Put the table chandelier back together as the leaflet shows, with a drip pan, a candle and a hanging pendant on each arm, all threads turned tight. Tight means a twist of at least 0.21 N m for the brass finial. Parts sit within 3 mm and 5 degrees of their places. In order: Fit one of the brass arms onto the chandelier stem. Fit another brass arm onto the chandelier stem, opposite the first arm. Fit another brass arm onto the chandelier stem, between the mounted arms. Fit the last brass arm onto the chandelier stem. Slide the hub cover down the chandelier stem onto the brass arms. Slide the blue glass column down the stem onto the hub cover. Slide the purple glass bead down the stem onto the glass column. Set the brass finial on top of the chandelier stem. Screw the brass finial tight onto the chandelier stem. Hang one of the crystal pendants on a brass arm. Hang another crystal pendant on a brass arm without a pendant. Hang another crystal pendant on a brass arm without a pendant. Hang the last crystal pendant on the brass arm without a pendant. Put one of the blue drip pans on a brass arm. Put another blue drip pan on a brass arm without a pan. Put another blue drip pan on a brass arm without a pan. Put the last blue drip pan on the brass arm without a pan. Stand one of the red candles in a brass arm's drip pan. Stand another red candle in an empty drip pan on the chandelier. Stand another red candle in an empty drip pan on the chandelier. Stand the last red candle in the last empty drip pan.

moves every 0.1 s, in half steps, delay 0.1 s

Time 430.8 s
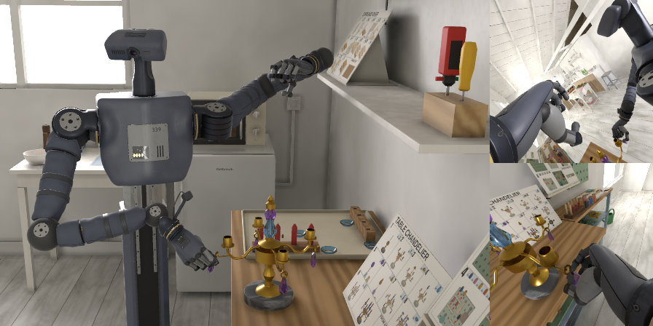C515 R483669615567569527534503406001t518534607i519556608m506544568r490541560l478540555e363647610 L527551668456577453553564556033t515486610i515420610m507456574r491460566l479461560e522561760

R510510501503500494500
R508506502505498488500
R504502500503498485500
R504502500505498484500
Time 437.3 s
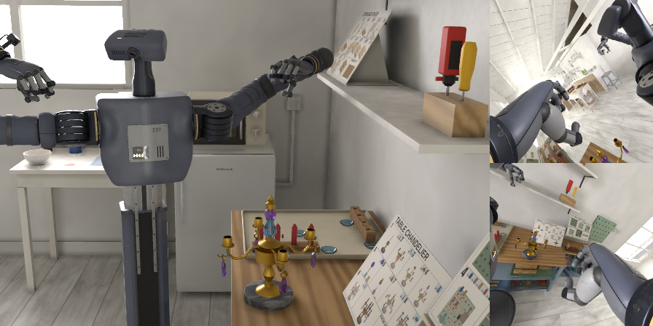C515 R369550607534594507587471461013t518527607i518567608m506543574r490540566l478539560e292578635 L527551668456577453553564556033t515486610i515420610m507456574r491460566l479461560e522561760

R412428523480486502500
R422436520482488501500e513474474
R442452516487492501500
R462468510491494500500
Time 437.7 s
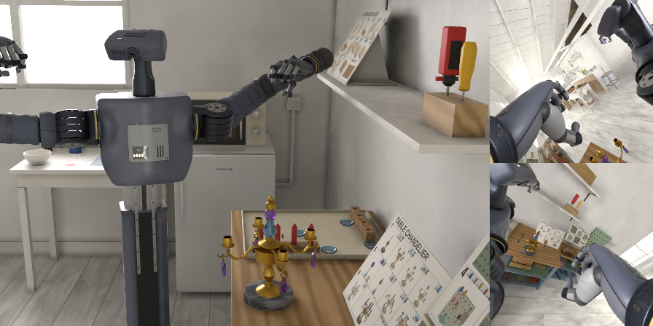C515 R350535612533594495591467474013t518527607i518567608m506543574r490540566l478539560e294573630 L527551668456577453553564556033t515486610i515420610m507456574r491460566l479461560e522561760

R483484503
hold
R499498498500500500500
hold
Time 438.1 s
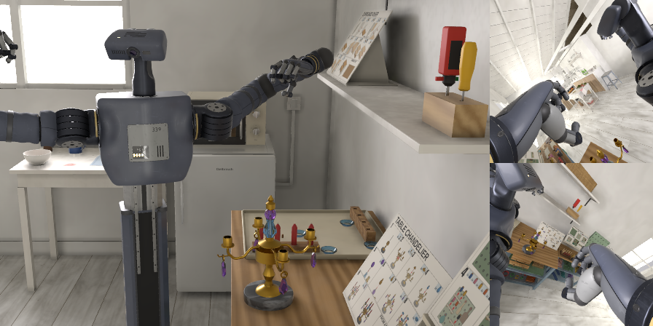C515 R345531614533594492591466478013t518527607i518567608m506543574r490540566l478539560e296571628 L527551668456577453553564556033t515486610i515420610m507456574r491460566l479461560e522561760

L501502497
L506514483500492500500
L513530465500484500500
L518544449500478500500
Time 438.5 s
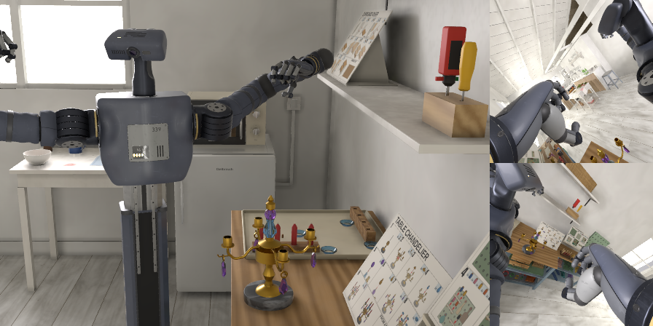C515 R344531614533594492591466478013t518527607i518567608m506543574r490540566l478539560e296571628 L528553667457577452551564557033t515486610i515420610m507456574r491460566l479461560e522561760

L522556437500474500500
L525564425500468500500
L529572416499464498500
L531576412499462498500
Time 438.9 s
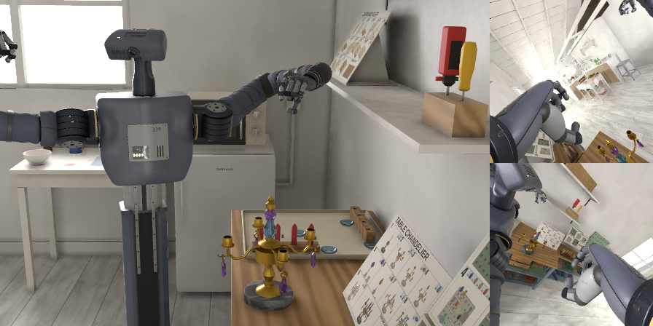C515 R344531613533594492591466478013t518527607i518567608m506543574r490540566l478539560e296571628 L532564653467577445539564566033t515486610i515420610m507456574r491460566l479461560e522560759

L531576412500460500500e530500479
L530576410499460498500
L530576410499460498500
L530576410499460498500
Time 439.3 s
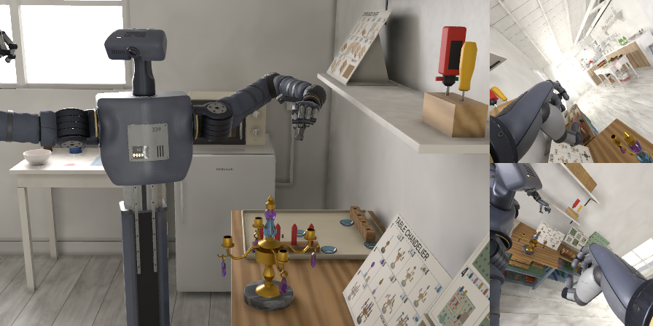C515 R344531613533594492591466478013t518527607i518567608m506543574r490540566l478539560e296571628 L540581633484577438519564574033t515486610i515420610m507456574r491460566l479461560e529559754

L530576410499462498500
L530576410499462498500
L529574413499462498500
L525564422499466498500
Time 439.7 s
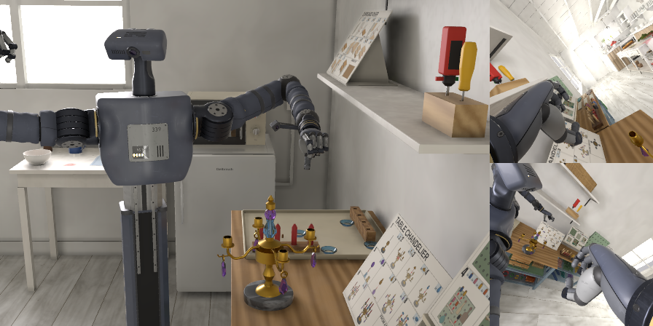C515 R344531613533594492591466478013t518527607i518567608m506543574r490540566l478539560e296571628 L548600611504577436495564577033t515486610i515420610m507456574r491460566l479461560e547562735

L520554434500470500500
L517544447500476500500
L513532461499482498500
L506518478499490498500
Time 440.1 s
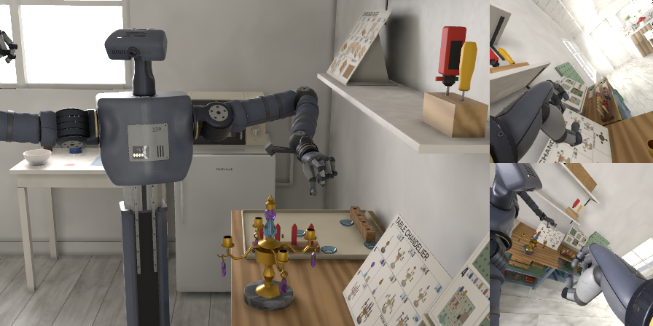C515 R344531613533594492591466478013t518527607i518567608m506543574r490540566l478539560e296571628 L553611598515577438481564574033t515486610i515420610m507456574r491460566l479461560e554569723

hold
hold
hold
hold
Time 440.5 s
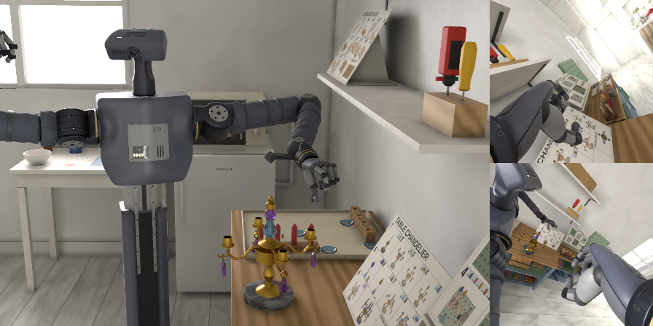C515 R344531613533594492591466478013t518527607i518567608m506543574r490540566l478539560e296571628 L553613596519577438478564573033t515486610i515420610m507456574r491460566l479461560e556573720

B500500507
B500500520
R503500501 L503500501 B500500535
R504500500 L504500503 B500500548
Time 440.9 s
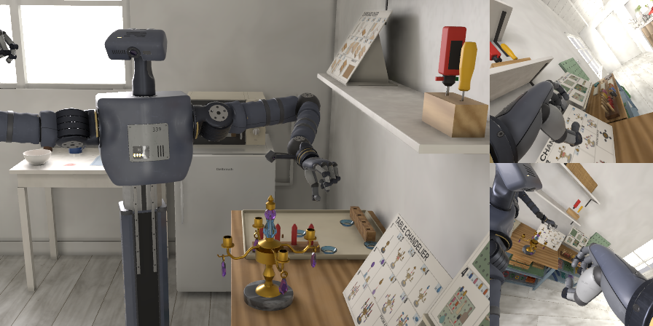C515 R346531611534594493592466481013t518527607i518567608m506543574r490540566l478539560e297571625 L556613599520577439476564573033t515486610i515420610m507456574r491460566l479461560e556573723

B500500559
L502500503 B500500566
B500500570
R500500500 B500500572
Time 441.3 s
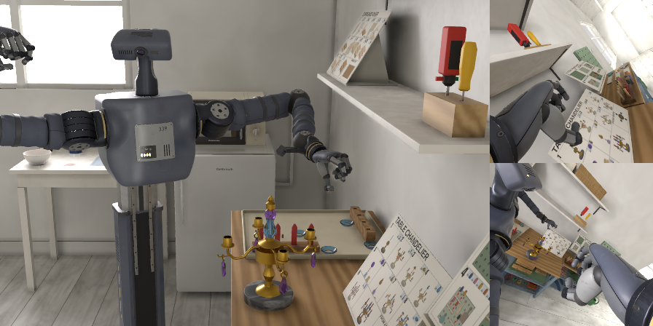C515 R362531600534594499594466496013t518527607i518567608m506543574r490540566l478539560e311571605 L570613624530577443464564568033t515486610i515420610m507456574r491460566l479461560e548573746

B500500570
B500500565
B500500558
B500500548
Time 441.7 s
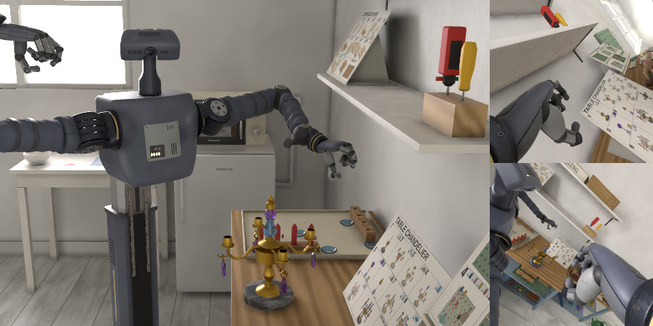C515 R383531590533594506593466517013t518527607i518567608m506543574r490540566l478539560e332571584 L582613658542577451451564558033t515486610i515420610m507456574r491460566l479461560e534573773

L499500498 B500500536
B500500522
R496500500 L498500497
hold
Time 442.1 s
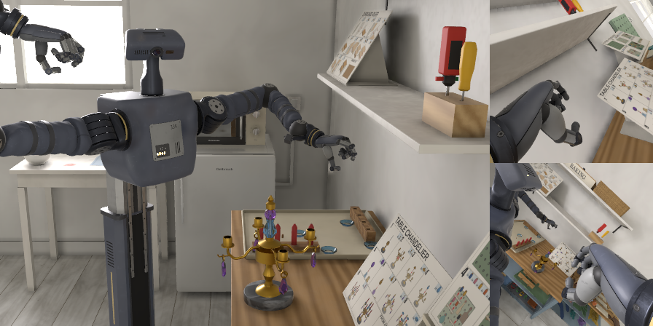C515 R395531586532594510590466527013t518527607i518567608m506543574r490540566l478539560e346571574 L585613677547576456444564552033t515486610i515420610m507456574r491460566l479461560e524573785

hold
hold
hold
hold
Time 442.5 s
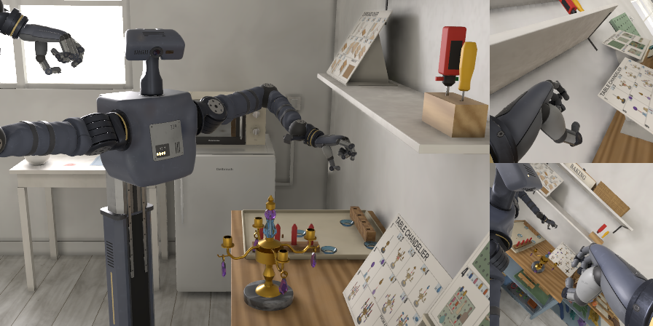C515 R395531586533594510590466527013t518527607i518567608m506543574r490540566l478539560e346571574 L584613676547576456444564552033t515486610i515420610m507456574r491460566l479461560e524573785

Lt500501501i500499502
Lt501505507i499493509
Lt501513513i499483513
Lt499520512i500478510
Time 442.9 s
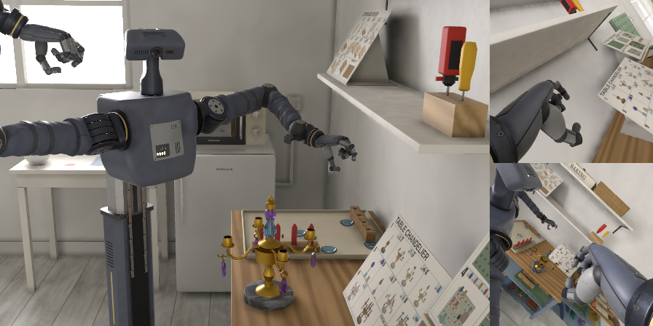C515 R395531586533594510590466527013t518527607i518567608m506543574r490540566l478539560e346571574 L584613676547577456444564552039t516489614i515415617m507456574r491460566l479461560e524573785

Lt498519507i501483504
Lt501512501
Lt500505500
Lt500503499
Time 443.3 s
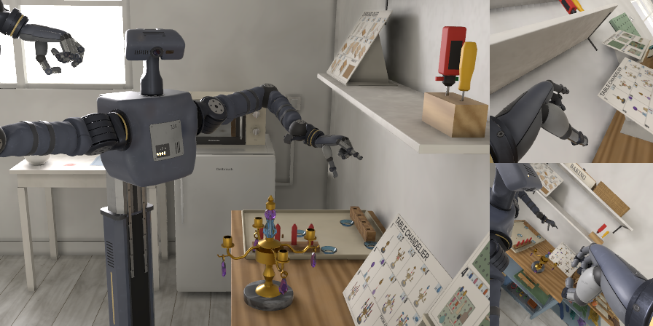C515 R395531586533594510590466527013t518527607i518567608m506543574r490540566l478539560e345571574 L584613676547577456444564552070t516510623i515394624m507456574r491460566l479461560e524573785

hold
Lt500499501i500502501
L496510509501498502500t500500501i500501500
L490526524506496506500t500498501i500502501
L482540537508494510500
L479552548510494510500t500497501i500501500
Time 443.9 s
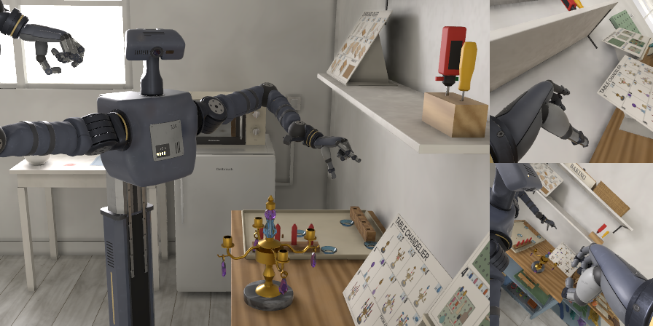C515 R395531586533594510590466527013t518527607i518567608m506543574r490540566l478539560e346571574 L584616679546578458442562553069t515511623i515398625m507456574r491460566l479461560e523572786

L475564557512492514500t500498501
L471574567514490517500t500498501i500502501
L469580572514488517500t500496501i500505501
L468582575512488518500t500499500i500502500
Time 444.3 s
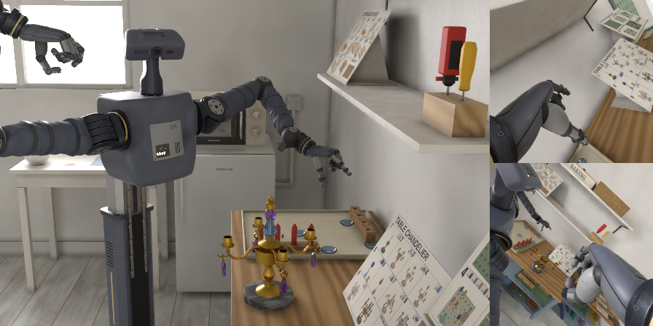C515 R395531586533594510590466527013t518527607i518567608m506543574r490540566l478539560e346571574 L578630692540586468433551554066t515509624i515399625m507456574r491460566l479461560e518566789

L468582575513490520500t500499500i500502500
L468582575513490520500t500495501i500505501m500500498r500499498l500500498
L468582575513488520500t500497500i500502500m499500500r499500500l500499500
L469582572513488520500i500503501l500499500
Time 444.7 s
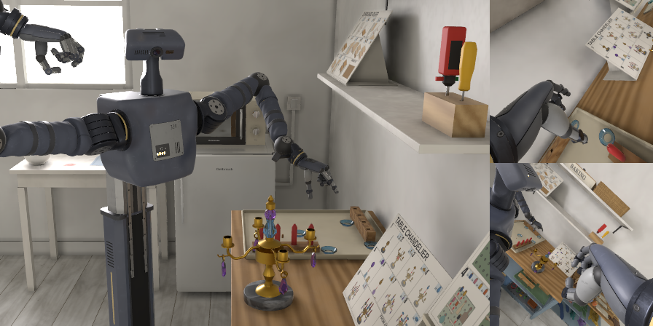C515 R395531586533594510590466527013t518527607i518567608m506543574r490540566l478539560e346571574 L570648709530593480422536552061t516506625i515403626m507456574r491460565l479461559e514563790

L470582574513488520500t500497500i500503500m500500498r500500499l500500499
L468582575513488520500t500499500i500500499m500500501r500500501l500501501
L470582574512490521500t500497501i500502500m501500500r500499500l500501500
L469580572510490522500t500498499i500500499m500500502r500500501l500500501
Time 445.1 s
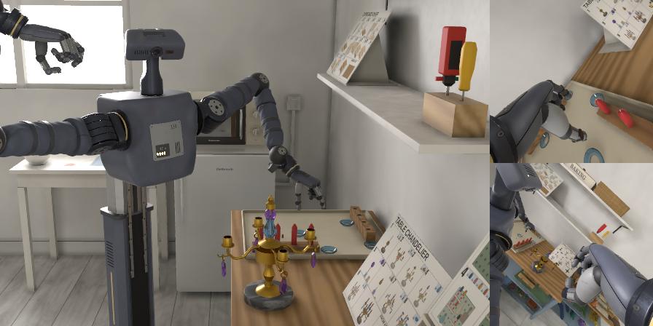C515 R395531586533594510590466527013t518527607i518567608m506543574r490540566l478539560e346571574 L563667726517598491414519547055t516502625i515407626m506456573r490460565l479461559e515563790

L473576567511490519500i500503500
L476572557509492516500t499499499
L483560539506494510500
L492546518503496505500t500494500i500506500m500500498r500500499l501500499
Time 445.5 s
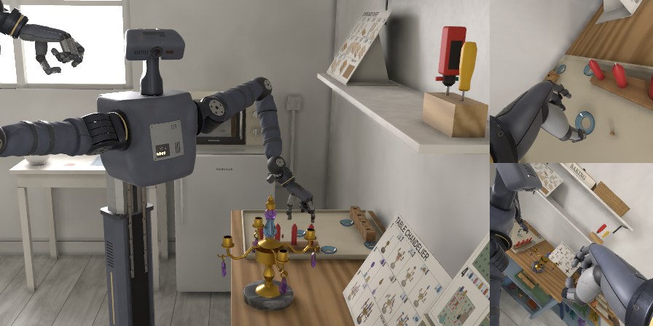C515 R395531586533594510590466527013t518527607i518567608m506543574r490540566l478539560e346571574 L556684740503600499409503541052t516499624i515409626m506456574r490460566l478461560e518568789

L498528505t500499500i499500500m500500499r500500501l501500500
Lt500494500i500504500m500500499r500500499l500500499
Lt500501500i500497500m500500501r500500501l500500501
hold
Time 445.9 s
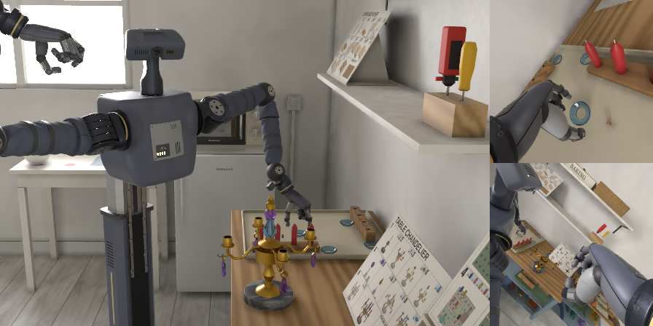C515 R395531586533594510590466527013t518527607i518567608m506543574r490540566l478539560e346571574 L555691743500600500408500540047t515496624i515411626m506456573r490460566l479461559e520572788

L500500500t500502500
hold
hold
L501500502
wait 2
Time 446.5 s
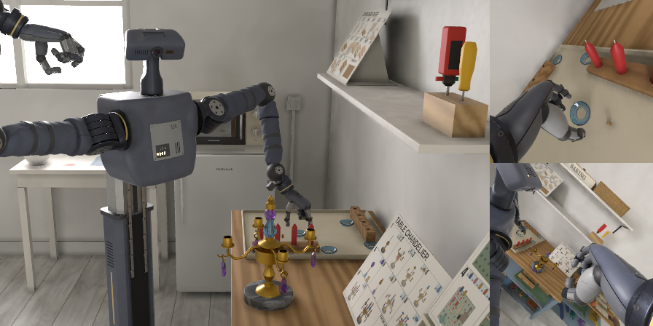C515 R395531586533594510590466527013t518527607i518567608m506543574r490540566l478539560e346571574 L555691743500600500408500540049t515497624i515409626m506456574r490460566l479461560e520572788

L500504500
L500516500
L499528498
L499528498
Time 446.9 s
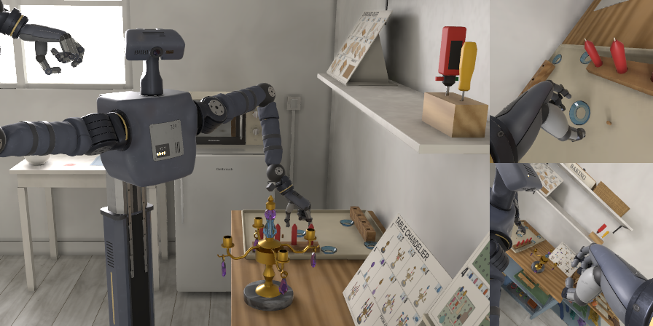C515 R395531586533594510590466527013t518527607i518567608m506543574r490540566l478539560e346571574 L555692743500600500408500540049t515497624i515409626m506456574r490460566l479461560e521573788

L500522500
hold
hold
L500500500
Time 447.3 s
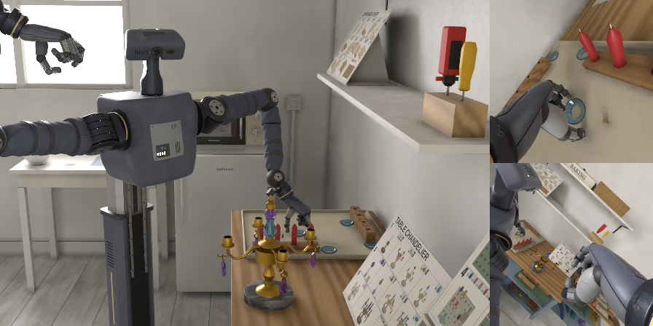C515 R395531586533594510590466527013t518527607i518567608m506543574r490540566l478539560e346571574 L555697743500600500408500540049t515497624i515409626m506456574r490460566l479461560e523577786

Lt500495500i500507500
Li500510500
Lt500495500
Lt500496500
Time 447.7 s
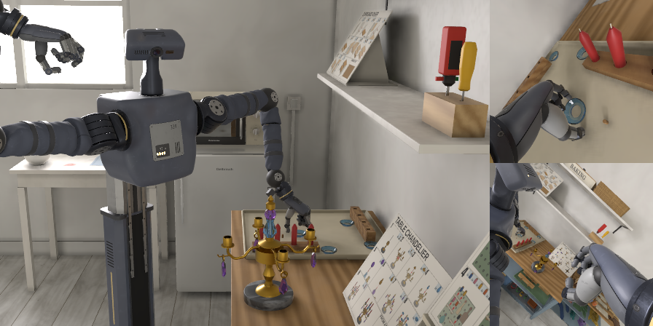C515 R395531586533594510590466527013t518527607i518567608m506543574r490540566l478539560e346571574 L555697743500600500408500540043t515494624i515415626m506456574r490460566l479461560e523577786

Lt500496500
Lt500496500
Lt500496500i500505500
Lt501486499i501516498m500500498r500500497l500500498
Lt501477497i502525495m500500497l501500497
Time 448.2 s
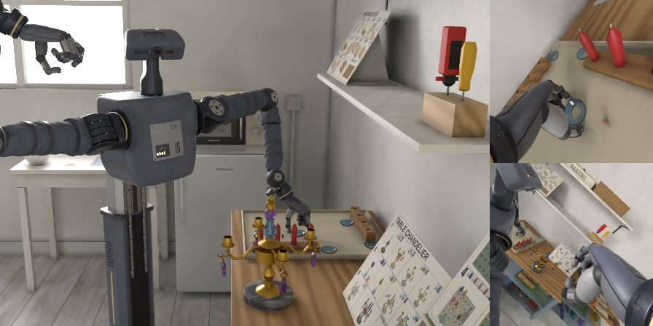C515 R395531586533594510590466527013t518527607i518567608m506543574r490540566l478539560e346571574 L555697743500600500408500540036t515489624i515420626m506456574r490460566l479461560e523577786

Lt501479497i502521496m500500497r500500497
Lt501482498i502517497m500500497r500500497l501499497
Lt501487499i501512499m500500497r500500497
Lt501490499i501509499m500500497r500500497l500500498
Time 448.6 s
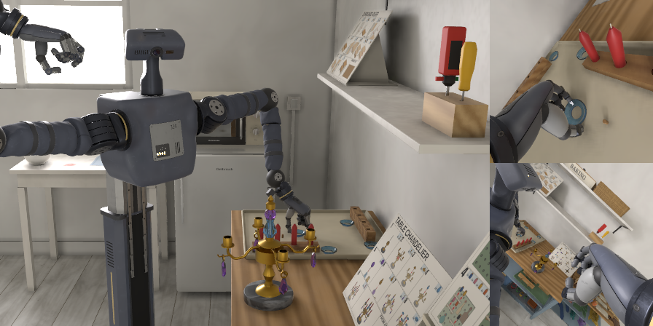C515 R395531586533594510590466527013t518527607i518567608m506543574r490540566l478539560e346571574 L555697743500600500408500540035t515489624i515422625m506456570r490460562l479460556e523577786

Lt501493500i500506500m500500497r500500497l500500498
Lt501495500i501505500m500500497r500499498l500500498
L500488500t500496500i500504500m500500499l500499499
L500468500t500497500i500503500m500500501r500499501l500500501
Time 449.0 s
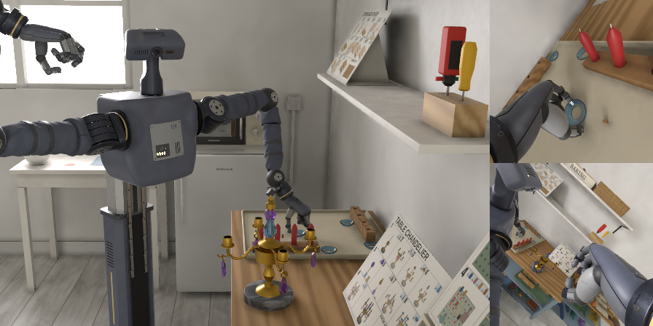C515 R395531586533594510590466527013t518527607i518567608m506543574r490540566l478539560e346571574 L555696743500600500408500540036t515489624i515421626m506456566r490459559l479460554e523576786

L500442496500502500500m500500503r500499502l500500502
L498418485500504500500m500500503r500500503
L498408463500510500500t500494499i501506499
L498414430498520501500m501500500r499500500
